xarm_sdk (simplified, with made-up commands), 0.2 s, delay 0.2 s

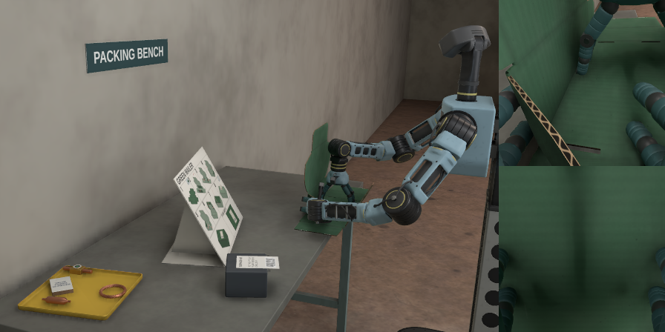R 479 -63 794, 0 0 -100, 100 -1 0, 112, tips 18 -66 131, 19 67 131, -19 67 131, -19 -66 131. L 522 60 814, 22 -94 -26, -97 -20 -11, 80, tips 19 48 131, 19 -48 131, -19 -48 131, -19 47 131. Base. Camera 65 2002 1493, 34 -90 -26, -93 -36 2
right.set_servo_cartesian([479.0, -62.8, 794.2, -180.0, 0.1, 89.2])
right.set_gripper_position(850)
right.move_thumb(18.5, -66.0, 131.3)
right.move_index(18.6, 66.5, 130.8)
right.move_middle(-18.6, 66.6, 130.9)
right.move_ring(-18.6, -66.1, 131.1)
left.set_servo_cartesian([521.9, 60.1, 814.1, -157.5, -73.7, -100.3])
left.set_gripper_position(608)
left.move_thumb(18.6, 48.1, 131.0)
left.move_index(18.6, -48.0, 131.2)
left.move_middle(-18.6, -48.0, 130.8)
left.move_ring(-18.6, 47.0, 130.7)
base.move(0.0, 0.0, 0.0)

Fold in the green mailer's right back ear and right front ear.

right.set_servo_cartesian([477.1, -105.8, 840.0, -179.7, -4.4, 89.1])
right.set_gripper_position(769)
right.move_thumb(18.5, -57.4, 131.6)
right.move_index(18.6, 58.0, 131.5)
right.move_middle(-18.6, 58.1, 131.6)
right.move_ring(-18.6, -57.9, 131.4)
left.set_servo_cartesian([523.9, 60.5, 805.0, -156.2, -72.8, -101.6])
left.set_gripper_position(511)
left.move_thumb(18.6, 50.1, 131.0)
left.move_index(18.6, -44.1, 132.2)
left.move_middle(-18.6, -50.0, 131.8)
left.move_ring(-18.6, 52.4, 131.2)
